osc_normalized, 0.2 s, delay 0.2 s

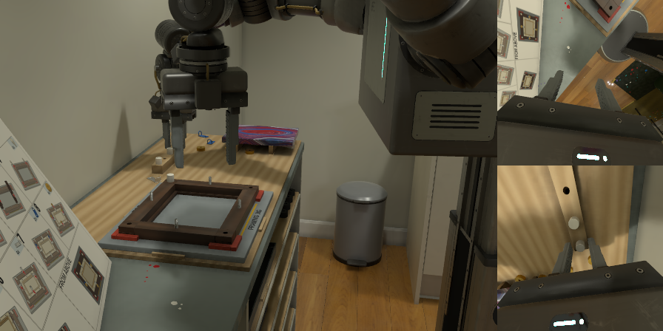R 574 -460 46, 0 0 -100, 99 -14 0, 30. L 399 235 236, 0 0 -100, -96 -28 0, 62. Base. Camera 300 968 472, 5 -95 -32, -100 -5 1

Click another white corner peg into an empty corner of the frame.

[0.000, -0.001, -0.002, 0.000, 0.000, 0.000, 0.99, 0.000, 0.000, 0.000, 0.000, 0.000, 0.000, -0.12, 0.000, 0.000, 0.000]
